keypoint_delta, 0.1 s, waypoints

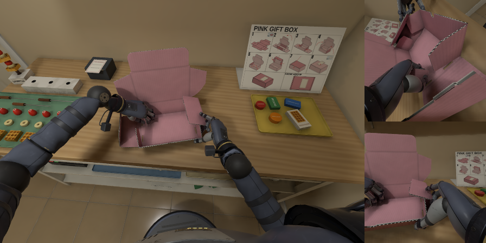R 67 529 354, -57 66 49, 27 -41 87, 67, tips 12 -8 124, 21 104 125, 6 43 74, -12 78 122, -21 39 60. L -187 582 422, -8 97 22, -99 -5 -12, 6, tips 20 -61 115, 20 -73 125, 4 -90 125, -12 -91 121, -27 -92 108. Base. Head -8 54. Camera 602, 0 81 59, 100 0 0

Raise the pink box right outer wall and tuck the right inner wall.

R489491520510509483498522482t505502501i500501500m500500501r500501500 L502517497499500496488501494t499483486i502518496m500500500r500500500l500501501 B500500500
